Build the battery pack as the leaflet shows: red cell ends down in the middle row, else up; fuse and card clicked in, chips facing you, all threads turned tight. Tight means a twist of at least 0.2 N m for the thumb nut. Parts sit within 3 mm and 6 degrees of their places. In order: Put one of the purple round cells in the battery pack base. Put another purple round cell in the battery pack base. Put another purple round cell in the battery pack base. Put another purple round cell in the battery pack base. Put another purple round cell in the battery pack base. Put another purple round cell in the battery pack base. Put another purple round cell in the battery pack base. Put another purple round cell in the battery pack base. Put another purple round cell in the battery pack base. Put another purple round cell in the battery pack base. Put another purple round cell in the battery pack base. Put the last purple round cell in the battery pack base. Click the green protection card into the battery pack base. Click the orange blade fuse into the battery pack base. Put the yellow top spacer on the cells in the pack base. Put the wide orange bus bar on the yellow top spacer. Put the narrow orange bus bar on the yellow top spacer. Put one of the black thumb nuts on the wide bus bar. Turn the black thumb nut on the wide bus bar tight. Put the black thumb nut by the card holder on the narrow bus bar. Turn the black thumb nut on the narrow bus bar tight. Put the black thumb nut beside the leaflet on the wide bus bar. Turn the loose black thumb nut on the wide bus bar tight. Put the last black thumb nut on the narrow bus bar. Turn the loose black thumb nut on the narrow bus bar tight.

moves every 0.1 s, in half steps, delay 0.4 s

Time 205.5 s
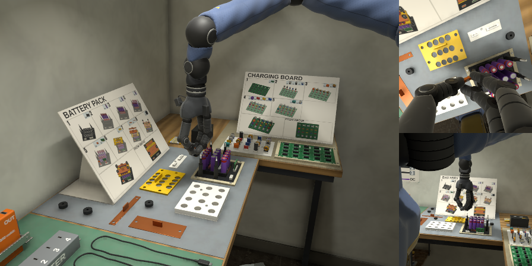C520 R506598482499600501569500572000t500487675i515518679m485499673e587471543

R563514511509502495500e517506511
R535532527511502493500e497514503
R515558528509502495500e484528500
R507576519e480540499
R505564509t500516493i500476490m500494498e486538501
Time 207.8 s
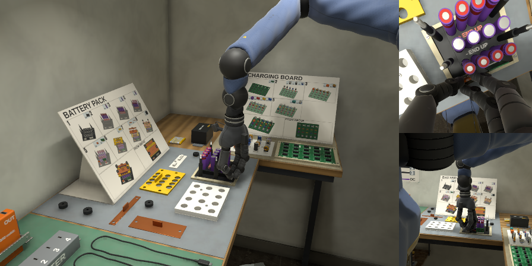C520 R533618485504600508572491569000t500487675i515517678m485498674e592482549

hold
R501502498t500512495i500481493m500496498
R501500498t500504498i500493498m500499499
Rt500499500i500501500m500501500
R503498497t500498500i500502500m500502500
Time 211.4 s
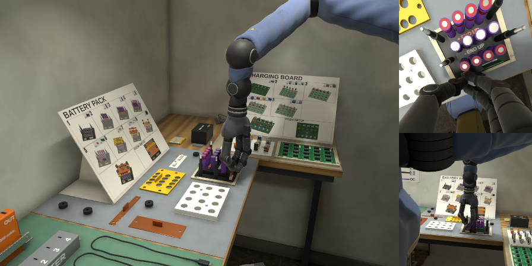C520 R533613486500600500572500569000t500495674i515505676m485505676e603481554

R503510497
R503512497t500501500i500499500m500498500
R504516498t500510495i500493497m500492496
R504516498t500518490i500488494m500486493
R504512498t500518491i500487494m500486493
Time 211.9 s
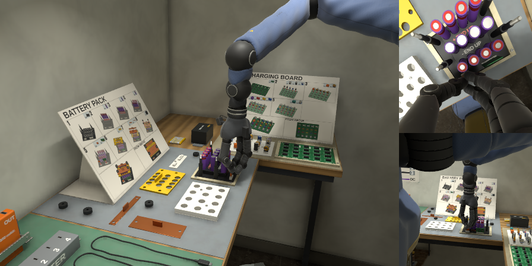C520 R533614485500600500580500560000t500493675i515505676m485507677e602482554

hold
Rt500516492
hold
R504508498
R504496498
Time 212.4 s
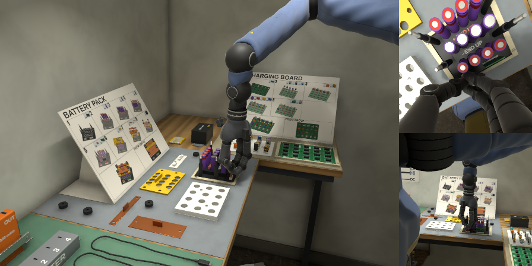C520 R533615485500600500580500560000t500496673i515504675m485504676e602483554

R504476498
R497444497500506500500e513472500
R490418497500512500500e514456496
R475420495500524500500
R460438495501538498500
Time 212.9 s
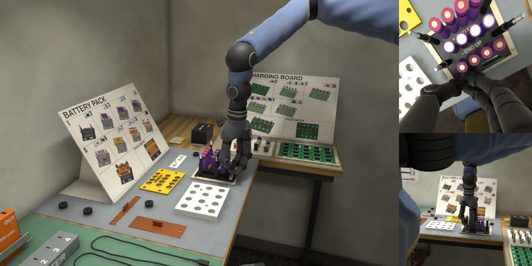C520 R533614486500600500580500560000t500496674i515504676m485504676e603482554

R449456496501546498500
R444470495498550499500
R443474497500552500500t500514493i500489495m500489495
R446474496500552500500t500507496i500494497m500494497e466492482
R444472495500552500500t500502499i500499500m500499500e464492480
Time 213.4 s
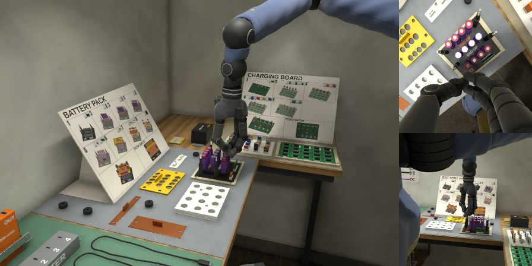C520 R525597485500600500593500537000t500496674i515504676m485504676e601473551

R447474495500550500500t500496501i500503501m500503501e467492480
R451478496502546501500i500503501e470498483
R457480495502540501500i500502501
R470484496502528501500
R481490497500518500500
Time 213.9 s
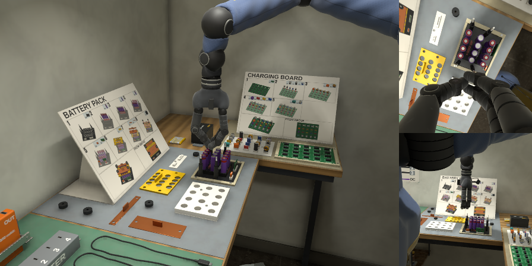C520 R510591485501600500599499490000t500494674i515506677m485506677e592471546

Rt500507497i500494498m500494498
R498496499t500515493i500488495m500488495
Rt500518491i500485493m500485493
Rt500512494i500491495m500491495
Rt500507496i500494497m500494497
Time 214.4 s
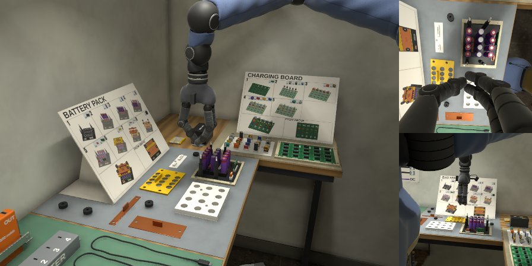C520 R502588484501600500594499467000t500493675i515507677m485507677e587471543

Rt500496502i500507503m500507503
Rt500468511i500523507m500523507
Rt500434509i500567507m500567507
Rt500424501i500574501m500574501
Rt500451495i500550497m500550497
Rt500472492i500526494m500526494
Rt500487495i500514495m500514495
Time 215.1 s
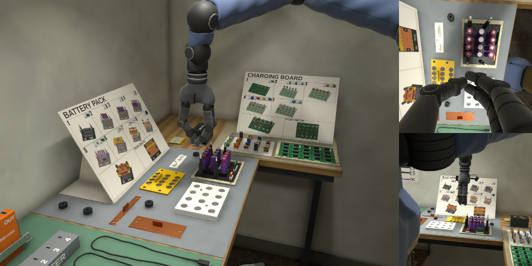C520 R502588484501600500595499467020t500477682i515519682m485519682e587470543

hold
Rt500502498i500500497m500500497
R500498497t500512500i500489499m500489499
R500500497
R497502497t500511499i500490499m500490499
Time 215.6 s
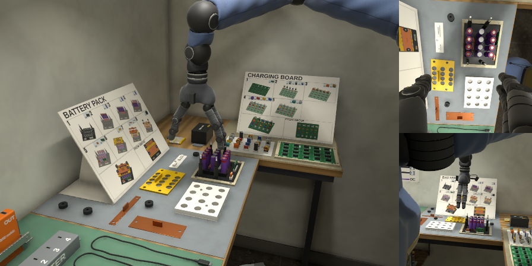C520 R502588484501600500595499467153t500410678i515586681m485586681e587470543

R495502496t500508499i500490499m500489499
R491504495t500507500i500489500m500489500
R488508495t500506500i500488500m500488500
R486510498t500506500i500488500m500487500
R484512497t500507500i500488500m500488500
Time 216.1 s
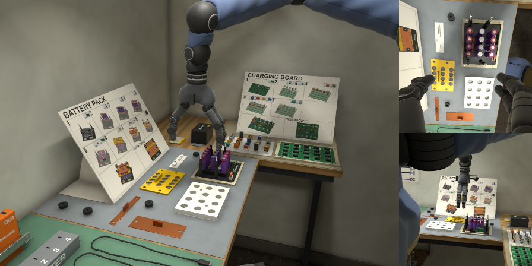C520 R501588484501600500595499467131t500423677i515576678m485576678e586471543

R481514497500502503500t500508500i500488500m500488500
R480516496t500508500i500488500m500488500
R477516496t500509500i500488496m500488495
R477518496t500509500i500488491m500488490
R477520496t500510500i500487484m500487483e477510486
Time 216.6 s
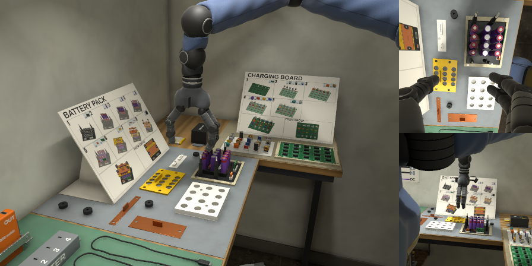C520 R498592484501600500594499467102t500433677i515558678m485557678e583473541

R476518498t500509500i500489486m500489487
R475516495t500511493i500490491m500490492
R477516496t500512488i500490497m500490498
R477518496t500512484i500489499m500487499
R477518496500502500500t500512488i500488500m500489500
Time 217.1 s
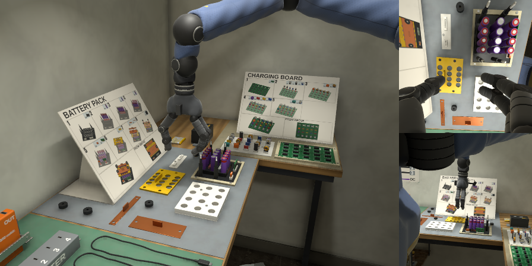C520 R491598484500600500594500467067t500447677i515536666m485536664e577475538

R474518497t500509493i500495500m500495500
R474518497t500507498i500495500m500497500
R477518496t500506500m500498500
R477518496t500505500
R478516498t500507500
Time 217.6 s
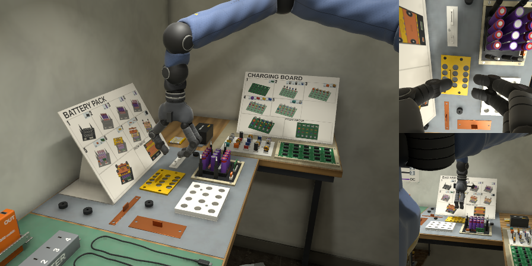C520 R484603484500600500594499466032t500466660i515521660m485520660e572479534

R478516498t500506500
R481514497t500506500
R483512496t500501500i500499500m500499500
R485510496t500502498i500498499m500498499
R487508497t500501500i500499500m500499500
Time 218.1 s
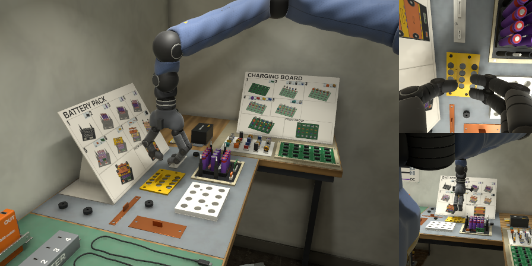C520 R478608483500600500594500466021t500474659i515518660m485518660e567482532

R488506498502502501500t500502500i500501500m500501500
R491506498
R493504496
R494502498
R497500497
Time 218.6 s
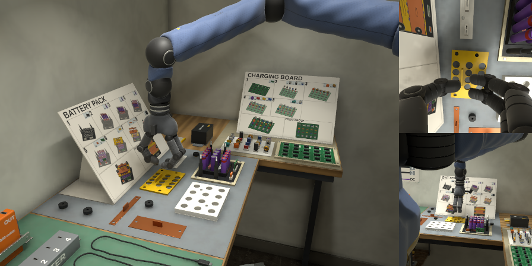C520 R473612483500600500594500465014t500480658i515516660m485516660e563485528

R500500497
hold
hold
hold
hold
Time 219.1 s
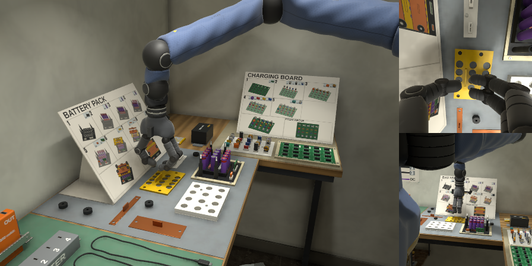C520 R471614483500600500594500465015t500481658i515518660m485518660e562486528

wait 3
R501510498
R503524497e493514496
R503534497
R501536496
R501530496
R501518498
R501506498
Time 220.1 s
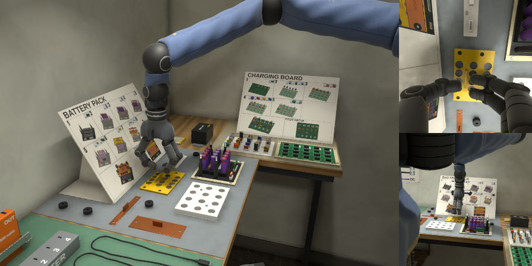C520 R471618483500600500594500465015t500481658i515518660m485518660e561488527

hold
hold
R501496498
Rt500504500i500496500m500496500
Rt500505500i500495500m500495500
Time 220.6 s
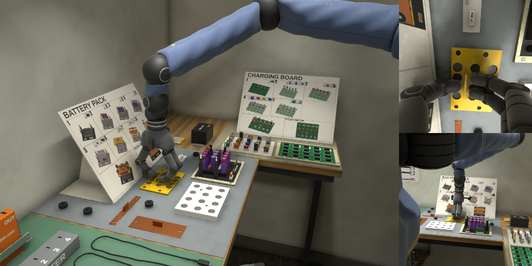C520 R471624483500600500594500465015t500481658i515518660m485518660e560491527

Ri500495500
Rt500504500i500495500m500495500
Rt500503500i500495500m500495500
Rt500503500i500495500m500495500
Rt500500499i500499499m500500499
Rt500501498i500499498m500499498
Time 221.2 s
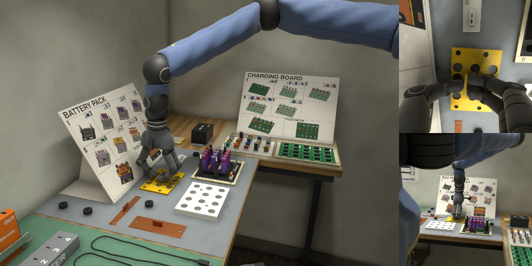C520 R471624483500600500594500465004t500486658i515512660m485513660e560491527

Rt500503497i500497497m500498497
Ri500497498m500497498
Rt500504498i500497499m500497499
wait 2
Rm500497499
hold
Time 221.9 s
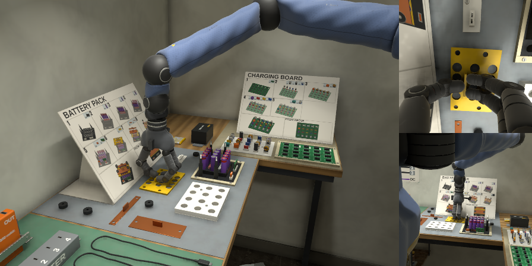C520 R471624483500600500594500465001t500487658i515511660m485511659e560491527

hold
R501494498
R501480498
R504460498
R514430502
R528408510e533452520
R549406523e551448532
R571422531498498499500i500496498m500496498e565460544
R587448539e577476554
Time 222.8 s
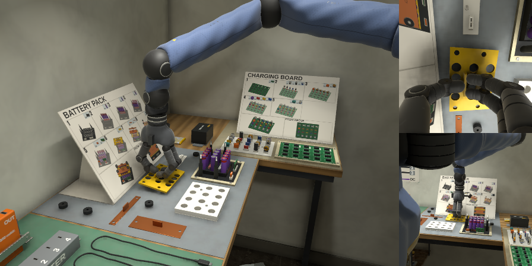C520 R472616483500600500594500465001t500487658i515511660m485511660e562487528

R598468545501498498500e585488558
R604486548501496498500e590496557
R604492548
R598496542500498497500
R584498536500498497500
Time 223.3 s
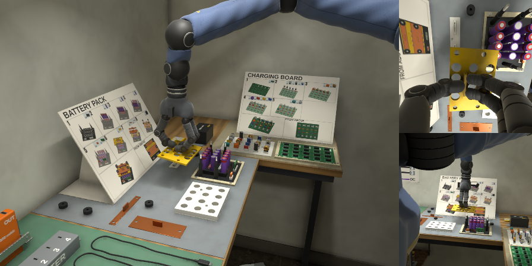C520 R491599492499600500594501466001t500487658i515510660m485510660e582477541

R558506525
R531514513
R512510502
hold
hold
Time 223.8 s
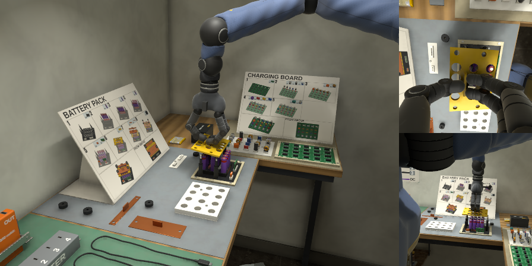C520 R514599503499600500595501468001t500487658i515510660m485510660e604478554

hold
hold
hold
hold
R501500498498500493500
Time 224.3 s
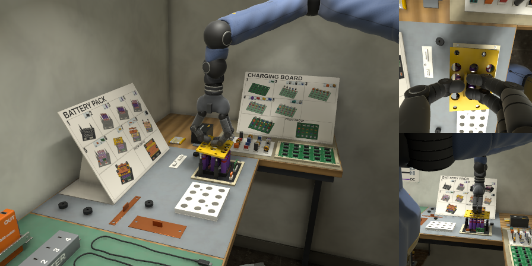C520 R515601504500600500595500468001t500487658i515510660m485510660e604479554

R503502500496498483500e466496485
R501506498494498479500
R498506496496500486500
R500506497498500493500
R504506498
R504508498
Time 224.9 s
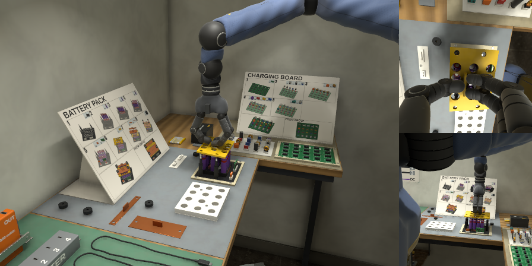C520 R516602504510600497595490469001t500487658i515510660m485510660e599478552

R501508498
R500508497
R500508497
R503508497
R501506498
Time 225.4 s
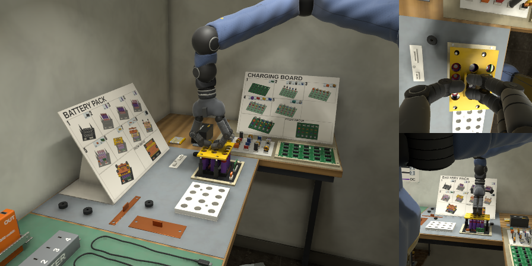C520 R516605504513599496594487469001t500487658i515510660m485510660e596480551

R501506498
R501506498
hold
hold
hold
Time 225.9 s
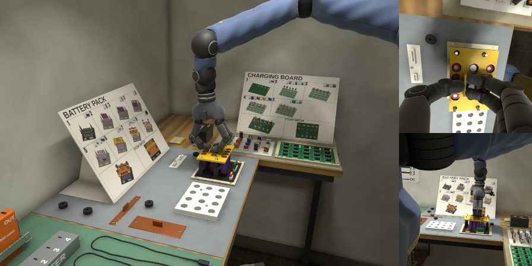C520 R516608504513599496594487469001t500487658i515510660m485510660e596481551

Rt500502500i500498499m500498499
Rt500501500i500499500m500499500
Rt500498500i500502500m500502500
Rt500497500i500503500m500503500
Rt500496499i500504499m500504499
R501498496t500496500i500504500m500504500
Ri500504500m500504500
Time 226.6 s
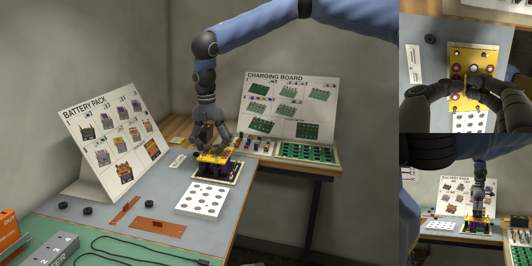C520 R516608504513599496594487469002t500486658i515511660m485511660e596482551

hold
hold
hold
hold
hold
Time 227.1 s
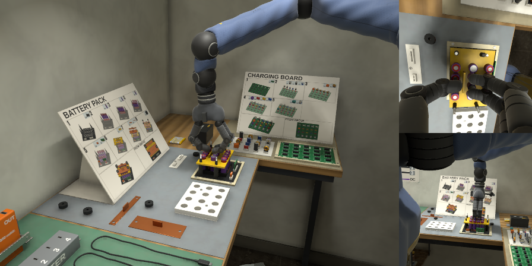C520 R516608504513599496594487469011t500482657i515516660m485516660e596482551

R501488498
R501472498t500499501
R501462498
R501462496e504482498
R501472496e500488497
Re497496497
hold
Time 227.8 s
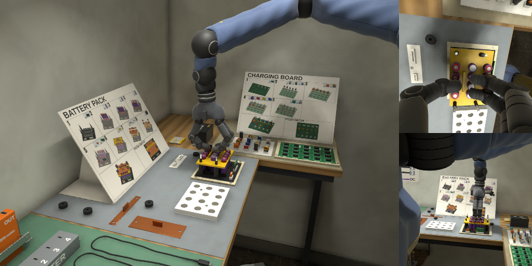C520 R516605504512599496594487469014t500481658i515517660m485517660e597480551

hold
R501496498
hold
hold
hold
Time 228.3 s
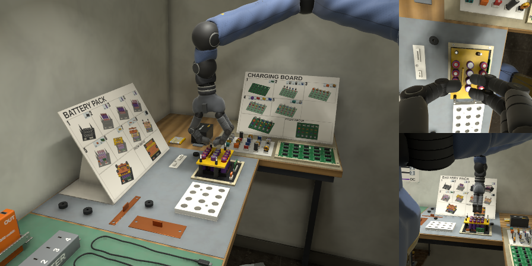C520 R516601504513599496594487469014t500481658i515517660m485517660e597478551

R498490490500504500500
R491484480500510500500
R479488459500522503500
R472500440500534503500
R468510429502540501500e459512481
R468512423503540503500
R466512422502540504500
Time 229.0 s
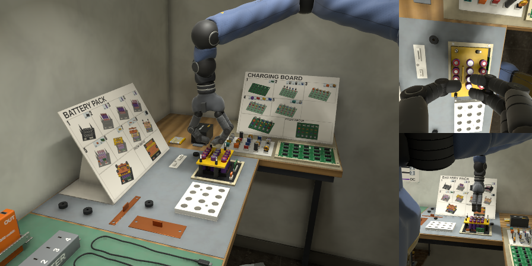C520 R514599501512599496593487464014t500481658i515517660m485517660e595477550

R468512423502540504500
R469514425502542504500
R466512422500542503500e454522474
R468514423500540503500e450518469
R466512422502542504500
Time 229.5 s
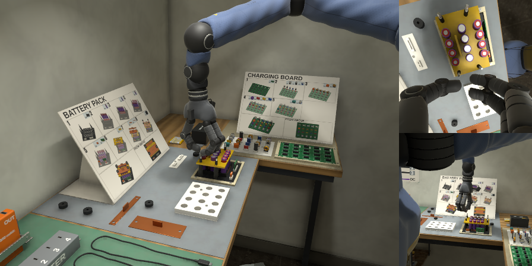C520 R505602483508600494574490433014t500481658i515517660m485517660e583481543

R468514423503542503500
R466512425503540503500
R466512422503540503500
R465512424503542503500e446514452
R466514422502542501500e442490438
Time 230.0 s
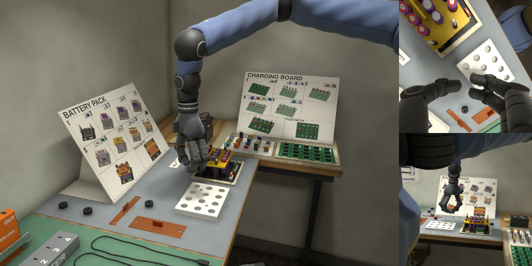C520 R496607463503600494543494410014t500481658i515517660m485517660e569486534

R466514422502540501500e440490432
R466512422504540501500e443508437
R468512426503540500500e448520441
R470512433502538501500
R473510439502534501500
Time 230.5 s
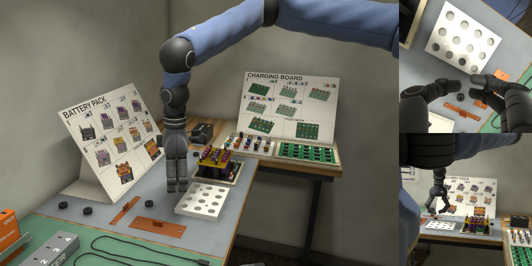C520 R486611443501600497506497400014t500481658i515517660m485517660e553487518

R482506453502524501500e469508456
R490502471502514501500e482490469
R496498486e492494485
hold
hold
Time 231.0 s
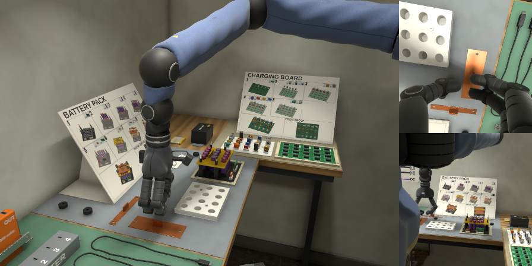C520 R478615425500600499473499404014t500481658i515517660m485517660e541490503

hold
hold
hold
hold
R504510498
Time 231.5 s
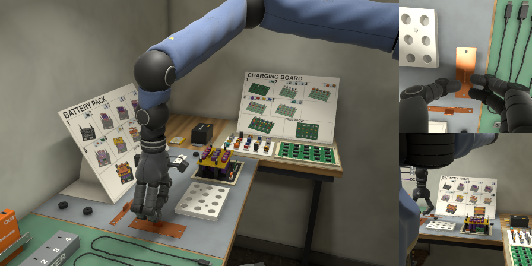C520 R477615423500600500469500405014t500481658i515517660m485517660e540489502

R507524498
R507536498
R504538498
R503532497
R500518497
R500508497
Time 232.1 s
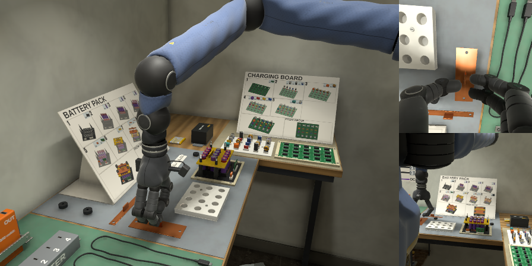C520 R478620423500600500469500405014t500481658i515517660m485517660e540492502

hold
R503498497
hold
Rt500504500i500496500m500496500
Rt500505500i500495500
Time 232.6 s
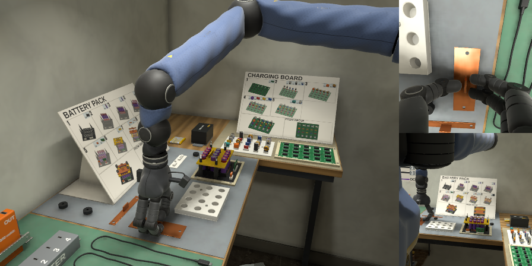C520 R478625423500600500469500405014t500481658i515517660m485517660e539496501

Rt500505500i500495500m500495500
Rt500504500i500495500m500495500
Rt500503500i500495500m500495500
Rt500499500i500495500m500495500
Rt500500499i500499499m500500499
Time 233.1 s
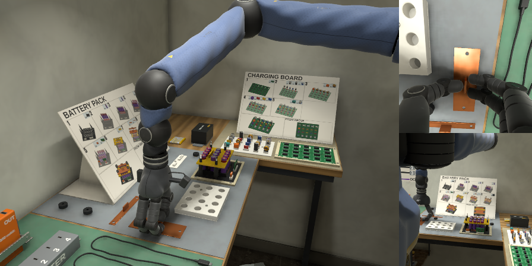C520 R478625423500600500469500405006t500485658i515513660m485513660e539496501

Rt500502498i500499498m500499498
Rt500505497i500498498m500498498
hold
Rm500497499
Ri500497498
hold
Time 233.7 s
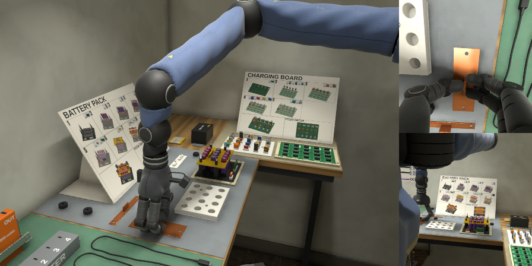C520 R478625423500600500469500405000t500487658i515510660m485510659e539496501

R501496498
Ri500497499
hold
R501494498
R503480500500498500500
R506464508500494500500e508476506
R518450528500482500500e520460522
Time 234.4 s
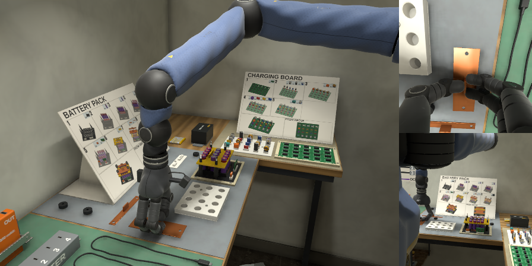C520 R478625423500600500469500405000t500487658i515510660m485510659e539496502

R531444550501470498500
R543450564500464500500
R545462571500460500500
R545470574501458498500
R543472573501456498500e554470553
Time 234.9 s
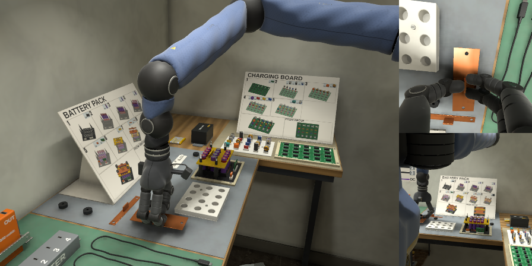C520 R480618427500600500478500402000t500487658i515510660m485510660e544488507

R545474571501456498500e556468549
R546472573501458498500e562474554
R546472573501458498500e563478553
R546474573501458498500e564478551
R545474571500458500500e567480548
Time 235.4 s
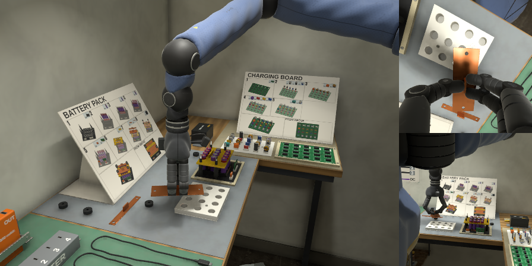C520 R491610445500600500512500401000t500487658i515510660m485510660e556481520

R545474574503458500500e570482548
R545472574503456500500e571484546
R545472571501458498500e571486543
R545474571501458498500e573484540
R546474573501456498500
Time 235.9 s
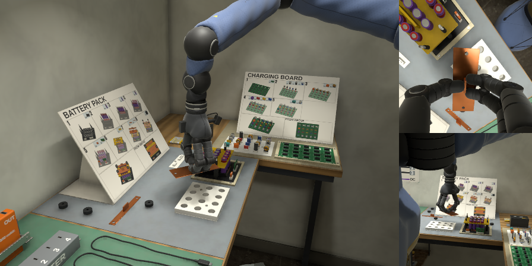C520 R504603467500600499553500415000t500487658i515510660m485510660e578472537

R546476573501456498500
R546484573501458498500
R540502565503462500500e562506531
R533520554503468500500e545514524
R520528532501480498500e521520515
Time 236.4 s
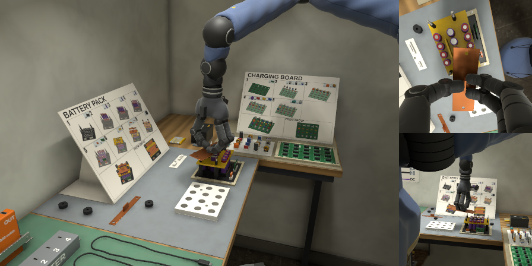C520 R516596487500600499582500443000t500487658i515510660m485510660e598469549

R508526512500492500500e505518507
R503514500
R503502497
hold
hold
